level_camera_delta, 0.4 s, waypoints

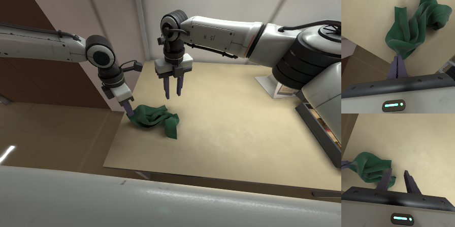R 11 373 376, 0 100 0, 93 0 37, 44. L -178 402 294, 0 100 0, 60 0 -80, 2. Base. Head 6 54. Camera 1267, 0 81 58, 100 0 0

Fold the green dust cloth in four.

R500500500 L507473471500515500498 B500500500
